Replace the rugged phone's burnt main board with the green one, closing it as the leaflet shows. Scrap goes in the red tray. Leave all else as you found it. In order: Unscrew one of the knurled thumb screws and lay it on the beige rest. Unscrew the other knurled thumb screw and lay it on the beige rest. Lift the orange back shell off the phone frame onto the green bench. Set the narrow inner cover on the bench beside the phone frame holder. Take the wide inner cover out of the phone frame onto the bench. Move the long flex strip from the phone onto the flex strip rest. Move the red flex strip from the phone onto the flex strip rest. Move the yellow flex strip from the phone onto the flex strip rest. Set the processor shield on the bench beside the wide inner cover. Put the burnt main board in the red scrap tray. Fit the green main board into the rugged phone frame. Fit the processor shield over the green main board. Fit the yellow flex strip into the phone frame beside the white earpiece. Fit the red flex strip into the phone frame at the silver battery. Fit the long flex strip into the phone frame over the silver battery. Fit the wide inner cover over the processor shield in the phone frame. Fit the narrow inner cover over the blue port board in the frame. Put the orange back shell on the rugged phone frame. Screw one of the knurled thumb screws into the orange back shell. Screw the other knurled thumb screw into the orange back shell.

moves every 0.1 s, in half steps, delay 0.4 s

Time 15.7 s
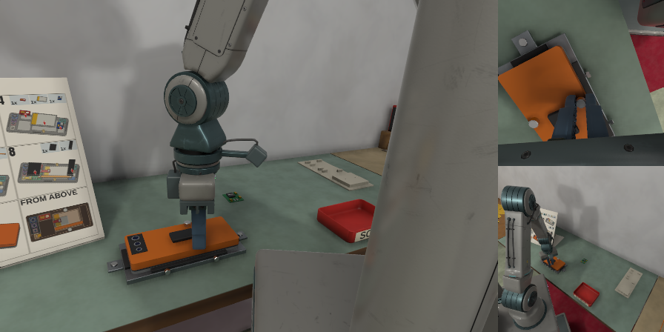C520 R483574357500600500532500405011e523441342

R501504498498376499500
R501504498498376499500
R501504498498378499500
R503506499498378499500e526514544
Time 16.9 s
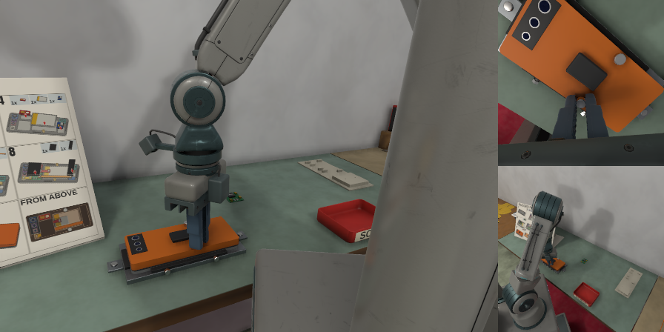C520 R482574357500600500512500599011e536448365

R500506500498376499500
R500506500498378499500e525542548
R500506500498378499500
R500508500498380499500e523544543
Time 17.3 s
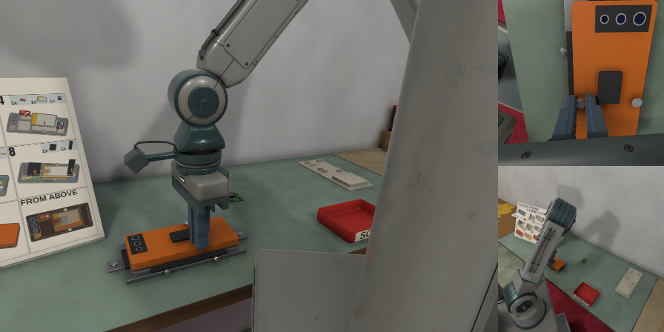C520 R482574357500600500430500571010e542454375

R500508500498392499500e519540537
R500508500498414499500e513534530
R500508500500450500500e508520517
R500508500500482500510
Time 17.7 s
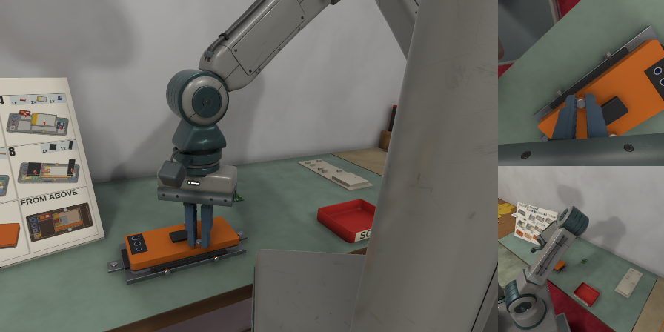C520 R483574357500600500400500490010e546463385

R500508500500496500506
hold
hold
R500502500500510500500
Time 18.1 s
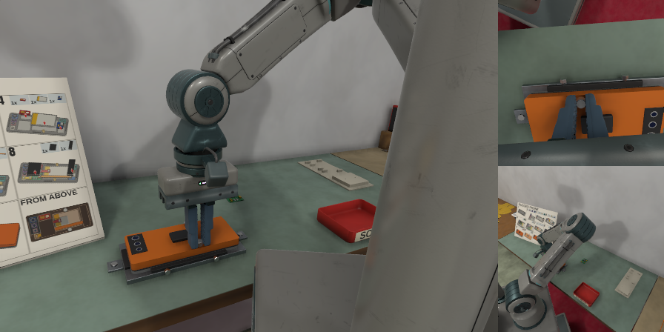C520 R483574357499600500413500451012e548467389

R500498500500552500500
R500494500500596500500
R501496498501618498500
R500500500503622499500e482456457
